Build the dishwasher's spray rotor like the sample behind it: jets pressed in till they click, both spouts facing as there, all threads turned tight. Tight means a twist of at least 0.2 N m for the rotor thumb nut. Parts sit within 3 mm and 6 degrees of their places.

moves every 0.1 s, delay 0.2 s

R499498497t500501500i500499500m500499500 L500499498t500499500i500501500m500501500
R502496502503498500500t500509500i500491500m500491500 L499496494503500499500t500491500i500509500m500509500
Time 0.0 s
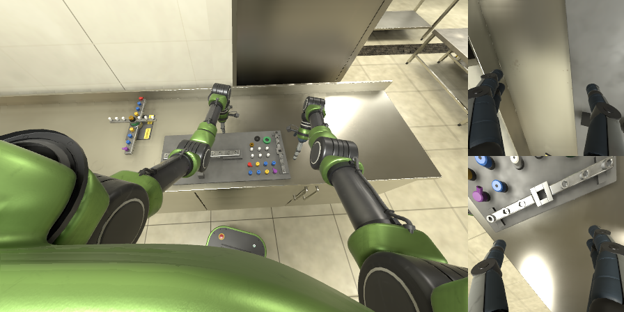C562 R585697374500600500525500597126t500425646i512574647m488574647e573611311 L490693416512588546478548415126t500575645i512426647m488426647e466630321

R506493511508495500500t500512500i500488500m500488500 L497491488509500498500t500488500i500512500m500512500
R512490517513489501500t500511499i500489499m500489499 L494487475514500497500t500489500i500511500m500511500
R518488519517482502500t500510499i500490499m500490499 L491484462517500496500t500489500i500511500m500511500
R524487512519473502500t500511500i500489500m500489500 L488483448517500496500t500489500i500511500m500511500
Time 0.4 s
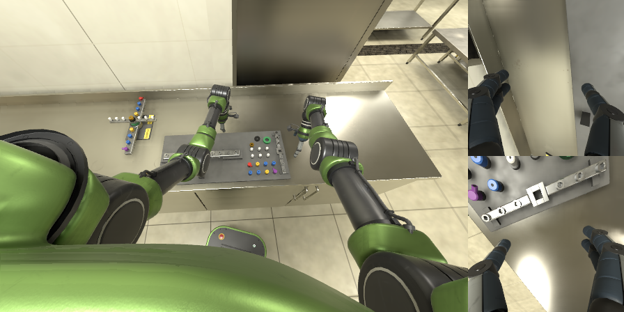C562 R586696376500600504521496598111t500435646i512563647m488563647e573611310 L489692414513585551479552417112t500565646i512436647m488436647e465633318

R528487499520464502500t500512500i500488500m500488500 L485484438516500496500t500489500i500511500m500511500
R529490478517458500500t500512500i500488500m500488500 L483486431514500496500t500489500i500511500m500511500
R528493458513455498500t500512500i500488500m500488500 L482488427512500497500t500489500i500511500m500511500
R524497440509455495500t500512500i500488500m500488500 L481490426510500497500t500489500i500511500m500511500
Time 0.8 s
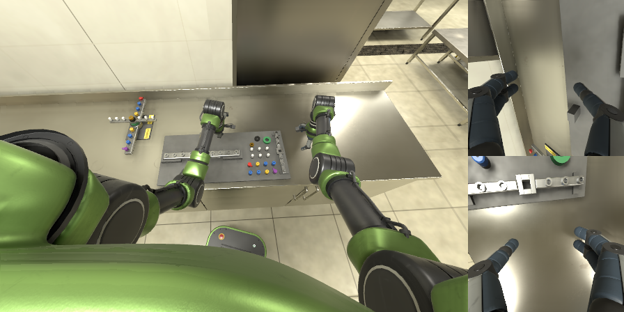C562 R594692381492597524491475596084t500449645i512550647m488550647e575621302 L485686399516574566482568429086t500552646i512449647m488449647e459647295

R521499429506456493500t500512500i500488500m500488500 L481493425508500498500t500489500i500511500m500511500
R517502423503459490500t500512500i500488500m500488500 L481496426t500489500i500512500m500512500
R514504422501463489500t500512500i500488500m500488500 L481498426504500499500t500488500i500512500m500512500
R511506422499467488500t500512500i500488500m500488500 L482499428t500488500i500512500m500512500
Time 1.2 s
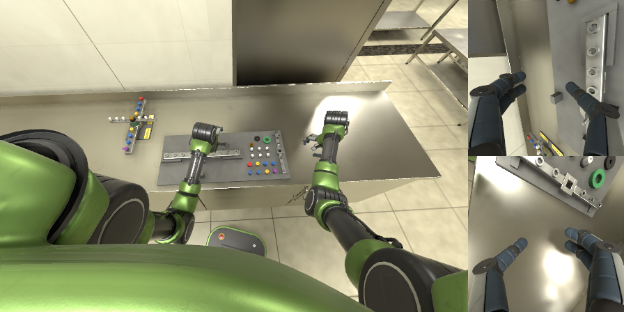C562 R602691363483594528444467576055t500463646i512536647m488536647e574640282 L479683375519565573484576437059t500539646i512462647m488462647e452655267

R508507422497470488500t500512500i500488500m500488500 L482500431501500500500t500487500i500513500m500513500
R505508422495472488500t500504499i500497499m500497499 L484500439t500487500i500513500m500513500
R502508422493474489500t500513496i500490497m500490497 L486500447499500500500t500495499i500503499m500503499
R500508424492477489500t500503499i500497499m500497499 L489499458t500487495i500510497m500510497
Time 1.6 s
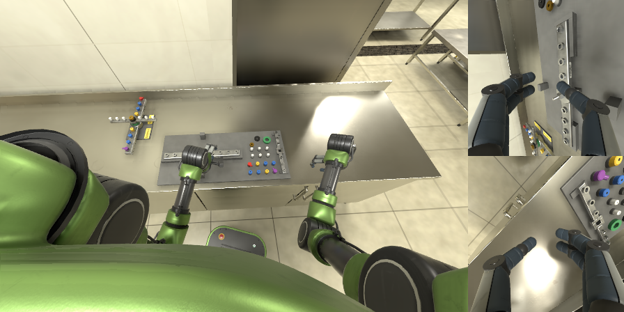C562 R606693340485596523418475552030t500476646i512523647m488523647e567651258 L474683355519563575484577439034t500526646i512475647m488475647e445653242

R498507426491479490500t500510497i500492498m500492498 L492497468499500500500t500496499i500503499m500503499
R496506433491482491500t500497502i500501502m500501502 L495496479t500490497i500508498m500508498
R495505441491485493500t500502500i500499500m500499500 L497497489t500503502i500500501m500500501
R495503453493488495500t500495503i500503502m500503502 Lt500498500i500503500m500503500
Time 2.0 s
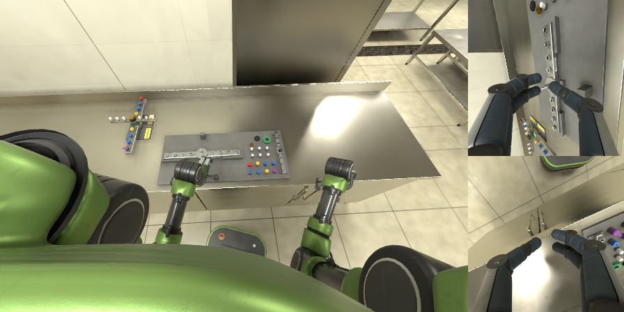C562 R606696312493599510404491526013t500486643i512516645m488516645e559655237 L470682339519564574484577438012t500514644i512485645m488485645e441648227

R497501463494491496500 Lt500492497i500507498m500507498
R498499476496494497500t500496501 Lt500503501i500499501m500499501
R499499487
hold
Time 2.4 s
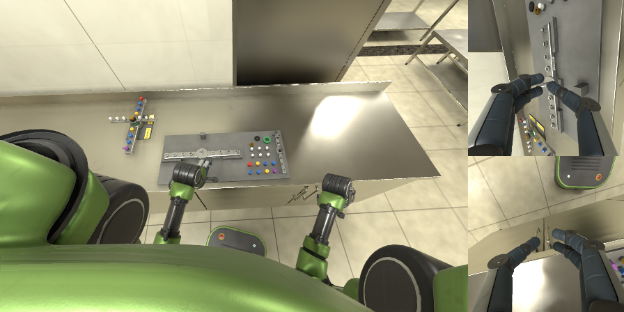C562 R605697296499600501401498512019t500481646i512518647m488518647e552654222 L470682337519564574484577438001t500508642i512490645m488490645e441647224

hold
hold
R500499499 L500499499
R500494499e500494499 L500494499e500494500
R500486499e500486499 L500486499e500486500
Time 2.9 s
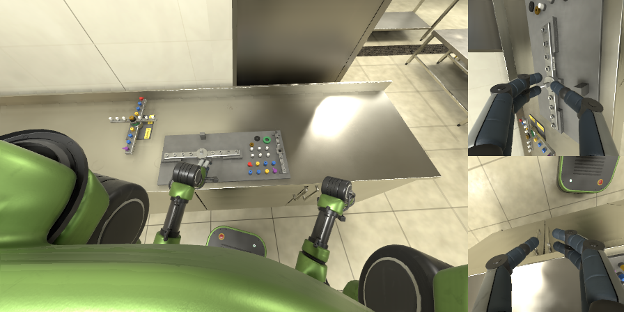C562 R605697294500600500401500511021t500480645i512518647m488518647e550654220 L470682337519564574484577438013t500516645i512486646m488486646e441647224

R500478500e500478499 L499478499e500478500
R500476500e500476499 L499476499e500476500
R500481500e500480499 L499481499e500480500
hold
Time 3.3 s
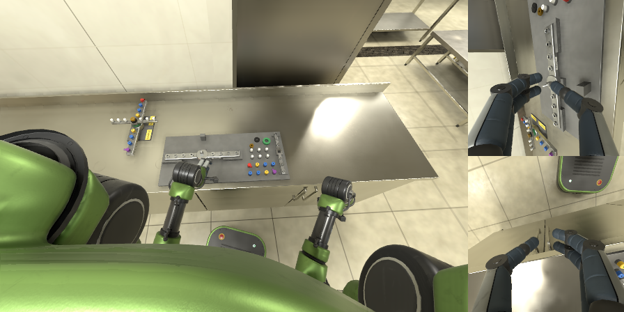C562 R605696294500600500401500511021t500480645i512518647m488518647e550655220 L470681337519564574484577438013t500516645i512486646m488486646e441648224

hold
hold
hold
B500501502
B502505512
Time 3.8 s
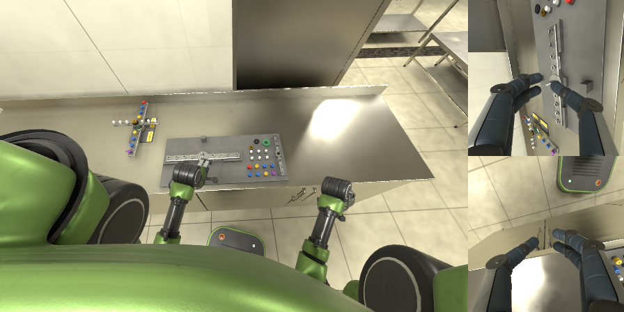C562 R605697294500600500401500511021t500480645i512518647m488518647e550654220 L470682337519564574484576438013t500516645i512486646m488486646e441647224

R499499499 B504511527
B506518543
L497501502 B507523556
B509528566
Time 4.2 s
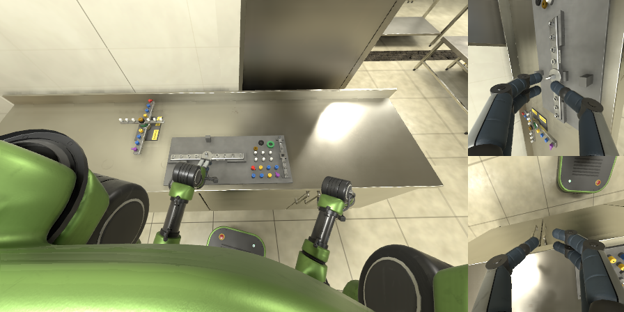C561 R604697295499600500401499511021t500480645i512518647m488518647e549654220 L469682337519564574484577438013t500516645i512486646m488486646e440647226

B509530572
B509531574
B509530572
B509528566
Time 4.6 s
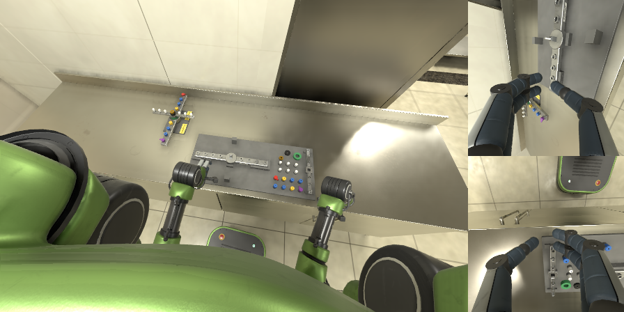C562 R605697294500600500401500511021t500480645i512518647m488518647e552654217 L470682337519565574484576437013t500516645i512486646m488486646e442647224

B507524557
B505518544
B504511529
B502505513
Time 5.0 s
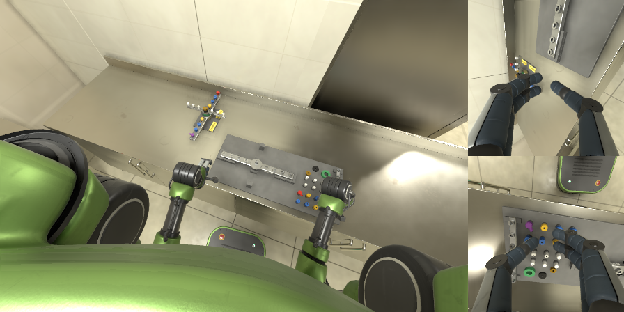C562 R605696294500600500401500511021t500480645i512518647m488518647e552654217 L470682336519564574484576438013t500516645i512486646m488486646e442647224

hold
hold
hold
hold
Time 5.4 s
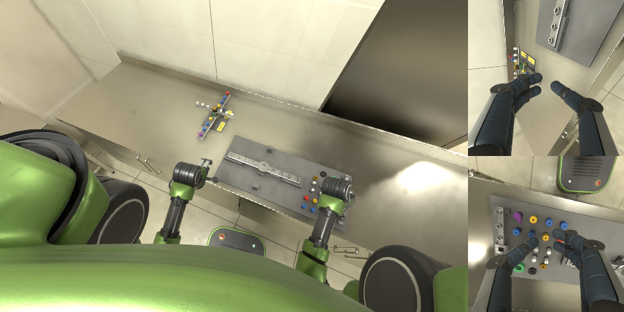C562 R606697294500600500401500511021t500480645i512518647m488518647e551654219 L470682337519564574484577438013t500516645i512486646m488486646e441647224

hold
hold
hold
hold
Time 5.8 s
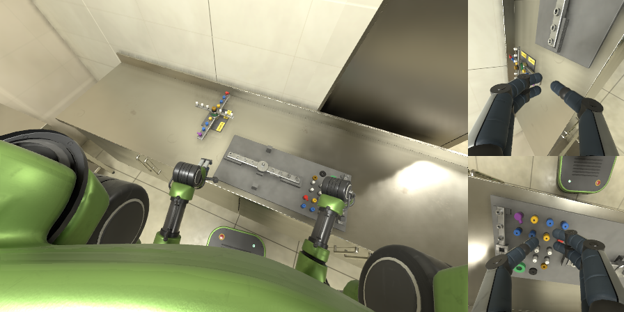C562 R605697294500600500401500511021t500480645i512518647m488518647e550654220 L470682337519564574484577438013t500516645i512486646m488486646e441647224

hold
hold
hold
hold
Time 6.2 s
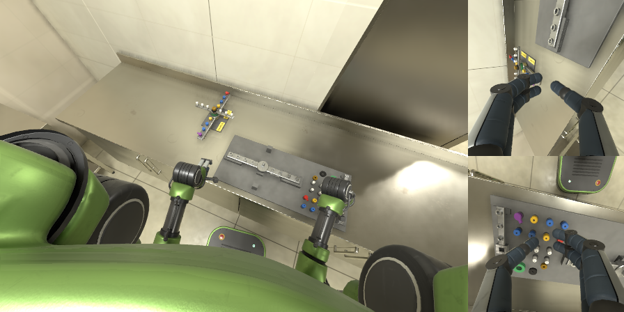C562 R605697294500600500401500511021t500480645i512518647m488518647e550654220 L470682337519564574484577438013t500516645i512486646m488486646e441647224

hold
hold
R498500504500499500500
R495502510500497501500
R492513518500495502500
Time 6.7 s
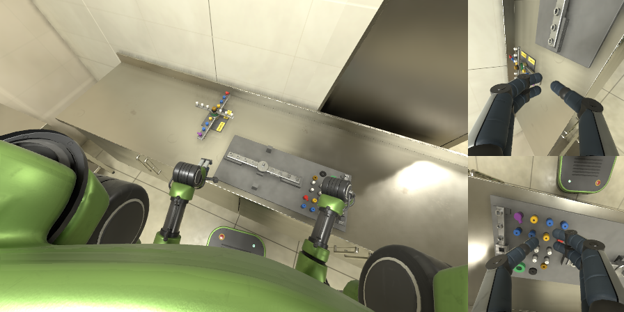C562 R605697294500600500401500511021t500480645i512518647m488518647e551654220 L470682337519564574484577438013t500516645i512486646m488486646e441647224

R489526525500494503500
R487537529501493503500
R486540532501493504500
R487538529501493503500
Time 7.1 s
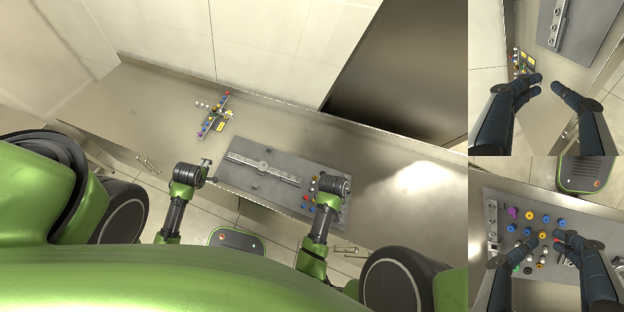C562 R603700299498600499400498506021t500480645i512518647m488518647e552654222 L470682337519564574484577438013t500516645i512486646m488486646e441647224

R489533525501494503500
R492527516501495502500
R495520510
R497513504
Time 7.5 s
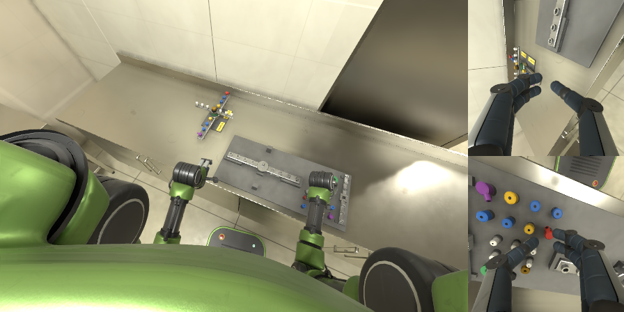C562 R599713309494600499400494499021t500480645i512518647m488518647e555655228 L470682337519564574484577438013t500516645i512486646m488486646e441647224

R499506501
hold
hold
hold
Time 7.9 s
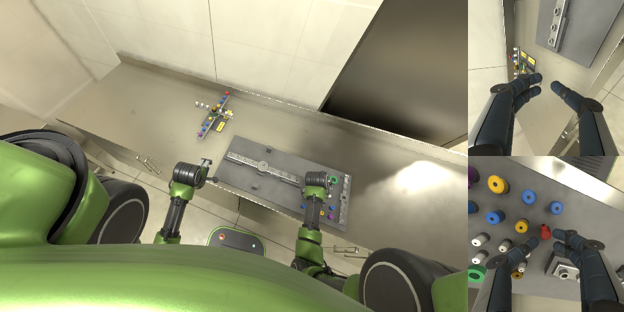C562 R597718312493600500400493496021t500480645i512518647m488518647e556655230 L470682337519564574484577438013t500516645i512486646m488486646e441647224

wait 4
R500499499
hold
hold
R500505499
R500511499
R500515499
R500515499t500504500i500496500m500496500
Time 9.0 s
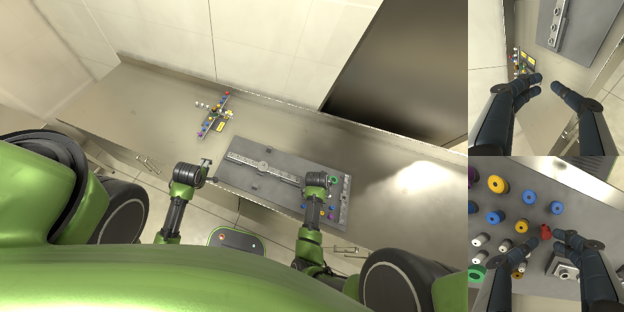C562 R598719312493600500400493496021t500480645i512518647m488518647e556655230 L470682337519564574484577438013t500516645i512486646m488486646e441647224

R500512499t500502499i500498499m500498499
R500509499500500500500t500507498i500494498m500494498
Rt500501500i500499500m500499500
Rt500505499i500496499m500496499
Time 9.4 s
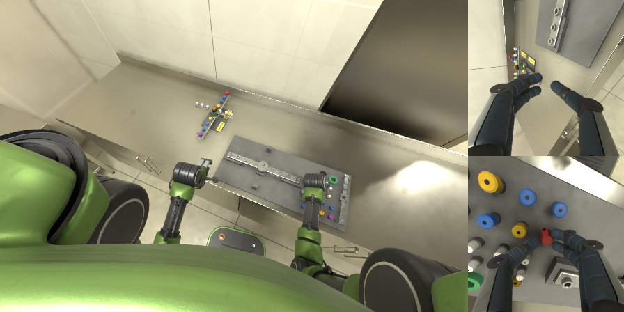C562 R598724312493600500400493496017t500482645i512516647m488516647e556655230 L470682337519564574484577438013t500516645i512486646m488486646e441647224

Rt500509497i500492498m500492498
R500499499t500512495i500490496m500490496
R500493499t500510496i500491497m500491497
R499485500t500510496
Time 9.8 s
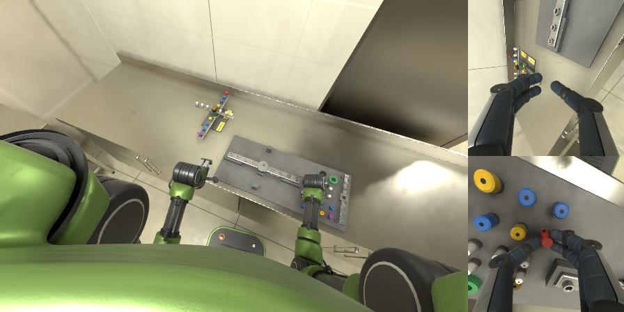C562 R598725312493600500400493496012t500485645i512514646m488514646e556655231 L470682337519564574484577438013t500516645i512486646m488486646e441647224

R498478504500503500500
R496477509500507500500
R493480517500513500500t500509497
R491485523500518500500i500492498
